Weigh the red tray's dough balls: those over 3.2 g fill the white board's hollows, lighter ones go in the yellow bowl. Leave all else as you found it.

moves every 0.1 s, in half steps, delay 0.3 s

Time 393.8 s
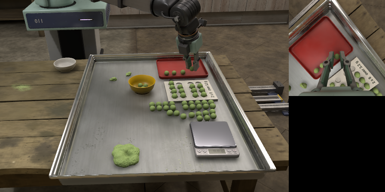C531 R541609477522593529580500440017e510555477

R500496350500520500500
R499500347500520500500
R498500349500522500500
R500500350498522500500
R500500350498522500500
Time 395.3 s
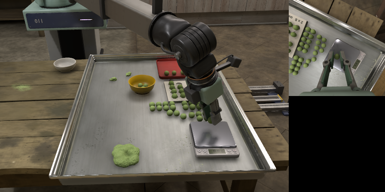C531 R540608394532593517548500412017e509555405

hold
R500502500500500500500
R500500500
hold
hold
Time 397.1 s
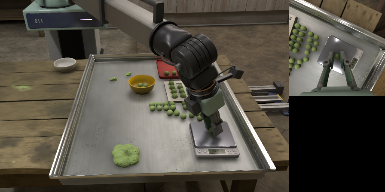C531 R540612392532593517547500411017e509558403

R500486502
R499474508500498500500
R491466537500494500500
R486468569500490500500
R480476600500488500500
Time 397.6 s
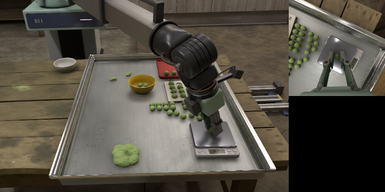C531 R540612392532593517547500412017e509557403

R477486620500486500500
R475494630500484500500
R473498631500484500500
R473498631500484500500
R475500632502484500500
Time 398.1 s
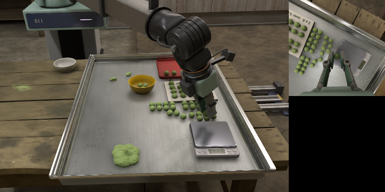C531 R538606405530593518552500415017e507552416

R475500632502484500500
R475500632502484500500
R475500632500484500500
R474504625500484500500
R477508610500484500500
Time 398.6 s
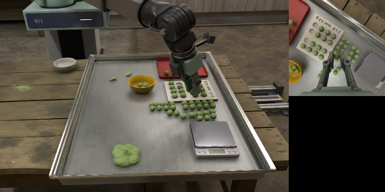C531 R532606434528593522562500421017e501552444

R482512590502484500500
R487516563502486500500
R493518539502486500500
R497514520500490500500
hold
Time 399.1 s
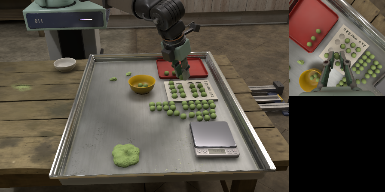C531 R528607456526593524569500428017e498553461

hold
hold
hold
hold
hold
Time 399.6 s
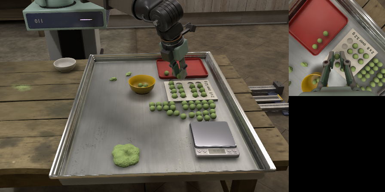C531 R527609461524593526574500433017e497555465

R500510500
R500520500
R500528500
R500530500
R500524502
R500518500
hold
R500506500500500500505
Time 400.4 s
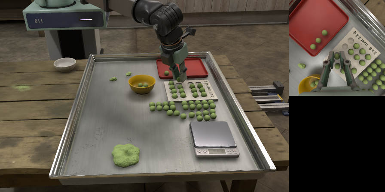C531 R527613461524593526574500433017e497558465

R500502500
hold
hold
hold
hold
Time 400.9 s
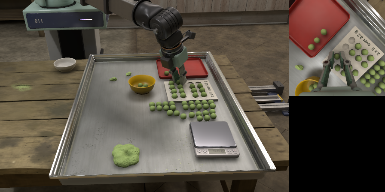C531 R527615461524593527574500433018e497560465

R500488500
R501476504
R506458521
R512452545
R520460573
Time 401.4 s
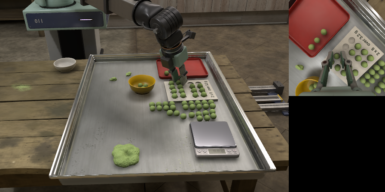C531 R527614461524593527574500433022e497559465

R525478590
R525498590
R523512577500502498500
R515518553
R511520532
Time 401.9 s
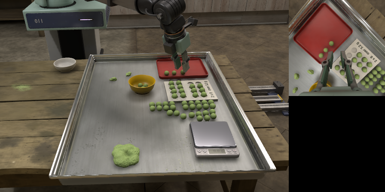C531 R530607472524593526574500433022e499553474

hold
hold
R500504502
hold
hold
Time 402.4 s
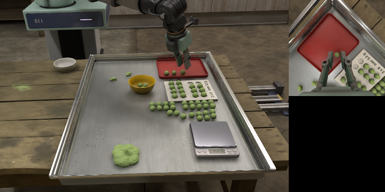C531 R533610481525593526573500432022e501556483

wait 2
R500508500
R498518498
R498524498
R500524498
R500518500
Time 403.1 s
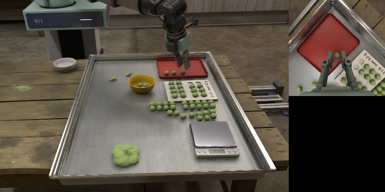C531 R533612481525593526573500432022e501557484

R500514500
hold
hold
R500502500
R500502500500500502493
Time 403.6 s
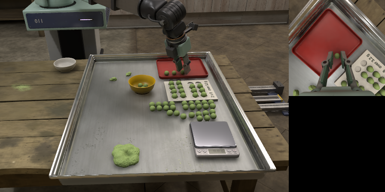C531 R533615481525593526573500432022e501560483

hold
hold
R500500500500500500500
hold
hold
hold
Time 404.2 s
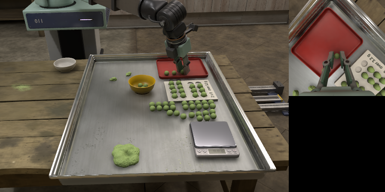C531 R533616481524593526573500432017e501560483

hold
R500482500
R501466494
R504450466500506500500
R506446430500510500500
R509456394500514500500
R511472370500514500500
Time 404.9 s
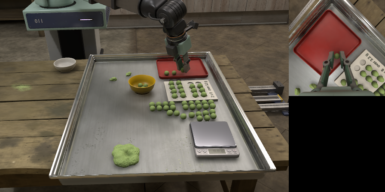C531 R533611480524593526573500432017e501557482

R513488356500514500500
R514496350500514500500
R513500348500514500500
R512500350500516500500
R512500350500516500500
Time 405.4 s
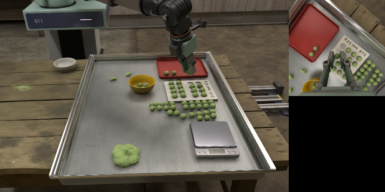C531 R535606455527593524566500425017e503552460

R512500350500516500500
R514500350498514500500
R512502350498514500500
R514502350498514500500
R512504354500516500500
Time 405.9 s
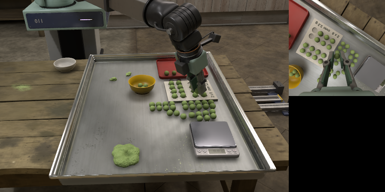C531 R538606425529593521558501418017e506552433

R511512370500516500500
R509520392500516500500
R507528426
R503530460
R501524484
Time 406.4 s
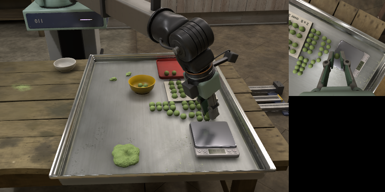C531 R540607397531593518549500413017e509553408

R501516494498500500505
hold
hold
R500500500
hold
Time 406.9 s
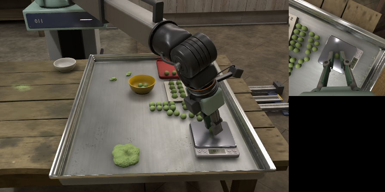C531 R540612392532593517547500412022e509557403

hold
hold
hold
R500502500
hold
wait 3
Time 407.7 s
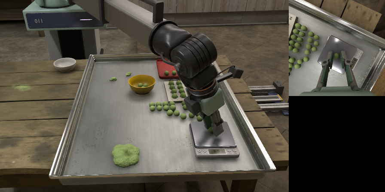C531 R540612392532593517547500412022e509558403

R500500500500502500493
hold
hold
hold
hold
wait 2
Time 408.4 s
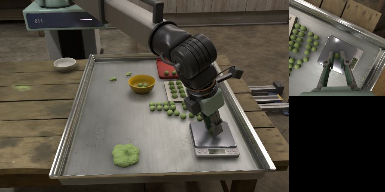C531 R540612392532593516546500411017e509558404

R499484504
R500470514502498502500
R498464548502494502500
R497468587500488500500
R495480623500484500500
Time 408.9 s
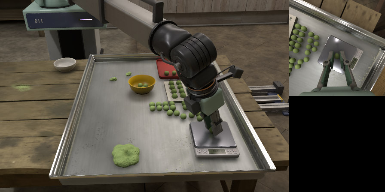C531 R540610392532593517546500411017e509556404

R493488641500482500500
R492494647500482500500
R492498649500482500500
R492498651500482500500
R492500651502482500500
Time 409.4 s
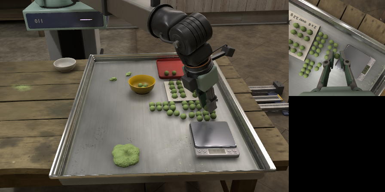C531 R540606415530593520555500416017e508552424

R492500649502482500500
R493502645502482500500
R493506631500482500500
R494512613500482500500
R494516580500482500500
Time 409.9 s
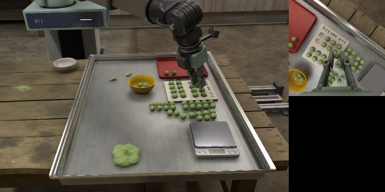C531 R538606442527593523564500423017e507552446

R497518552502484500500
R497514526502488500500
hold
hold
hold
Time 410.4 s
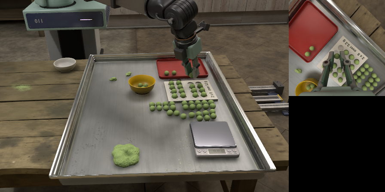C531 R537608460524594526573500431017e507554464

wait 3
R500512500
R500522500498500498500
R502530500
R500530500
R500524500
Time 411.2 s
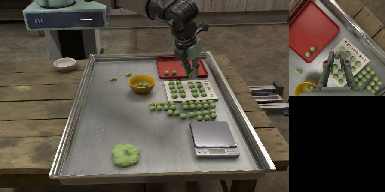C531 R537609461523593527574501433017e507555464

R500518500
hold
R500506500500500500505
hold
hold
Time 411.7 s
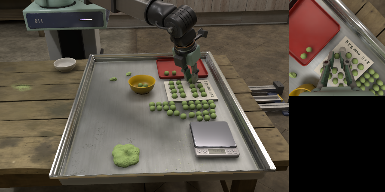C531 R537615461524593526574500433017e506560465

hold
hold
hold
hold
hold
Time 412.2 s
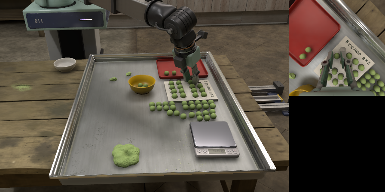C531 R537615461524593526574500433022e506560465

R500486500
R497474504
R486458522
R472452544
R455462569
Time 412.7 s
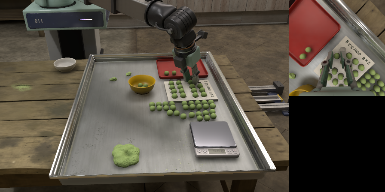C531 R537615461524593526574500433022e506560465

R447478584500502500500
R445498584
R453510571
R467520549
R481520529
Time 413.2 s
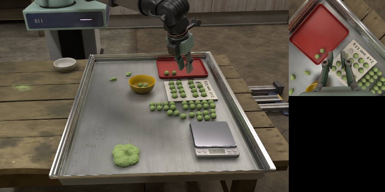C531 R531607470524593526574500433022e500553474

R492516513
hold
hold
hold
hold
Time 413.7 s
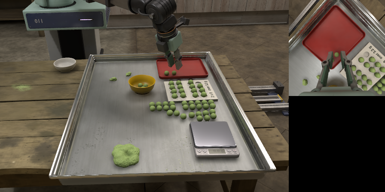C531 R525610480525593526573499432022e493556484

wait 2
R500510500500502502500
R500518500
R500524500
R500524500
R500520500
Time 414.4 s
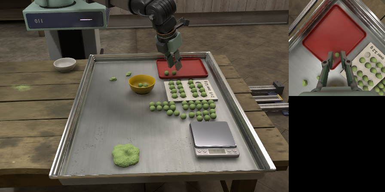C531 R525611480524593526573500432022e494556484

R500514500
hold
R500504500
hold
R500502500502500500492
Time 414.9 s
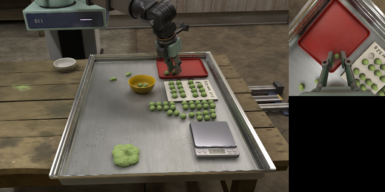C531 R525615481524594526573500431022e494560484

hold
hold
hold
hold
hold
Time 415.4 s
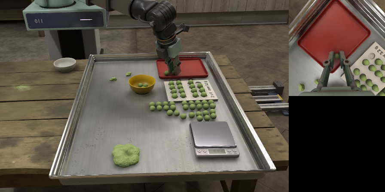C531 R525616481524593526573501432016e494560483

R500486500
R501470496498500498500
R505452474498504498500
R509444447498508500500
R515454413500512500500
R520470388500512500500
R525486372500512500500
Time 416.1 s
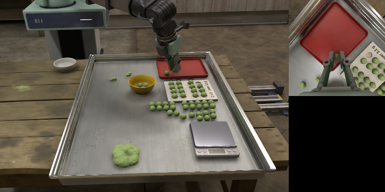C531 R525611479525593526572500431015e494555481

R524494366500514500500
R524498364500514500500
R524500364500514500500
R524500364500512500500
R524500364500512500500
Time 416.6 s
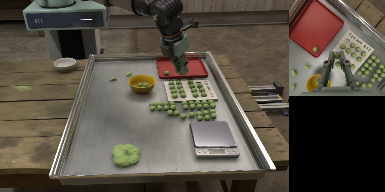C531 R529606458527593524567500426015e498552464

R524500364500514500500
R524500364498514500500
R524500364498514500500
R524500364498514500500
R524502366500514500500
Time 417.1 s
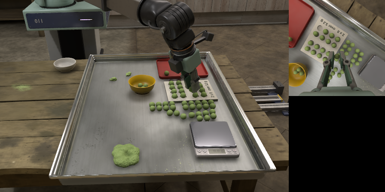C531 R534606428529593522559501419015e503552434

R523506372500514500500
R520514390500514500500
R514522409498512500500
R510528443498508500500
R506528468
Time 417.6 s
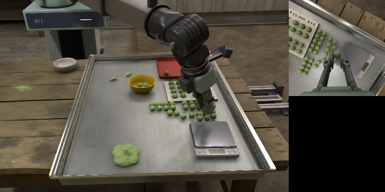C531 R539606401531593519551500414015e508553410

R502522488
R501514496500502500506
hold
hold
hold
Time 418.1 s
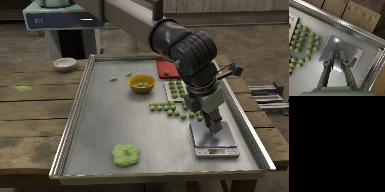C531 R540611392532593517547500412015e509557404

hold
hold
R500502500
hold
R500502498500498500500
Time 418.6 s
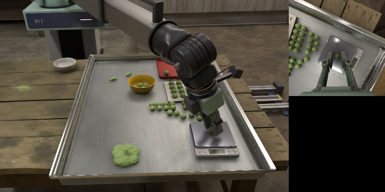C531 R540612392532593517546500411022e509557404

hold
hold
hold
hold
R500500500500500500492
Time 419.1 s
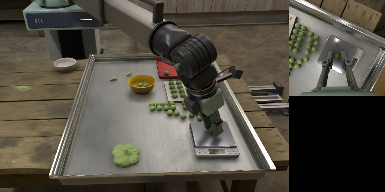C531 R540612392532593517547500412022e509558403

hold
hold
hold
hold
hold
R500484502
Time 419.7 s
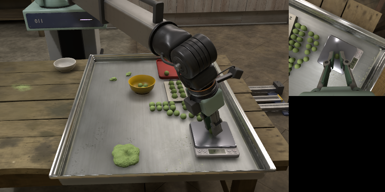C531 R540612392532593517547500412015e509558403

R494468509500502500500
R474454532500504500500
R451452560500506500500
R429464589500508500500
R416478607500508500500
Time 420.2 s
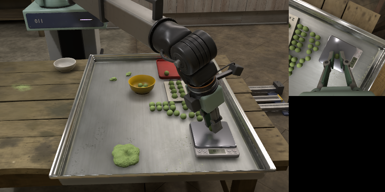C531 R539608393532593517546500411015e508554405

R411490614500508500500
R408496616500508500500
R408500618500506500500
R406500617500506500500
R406500617500506500500
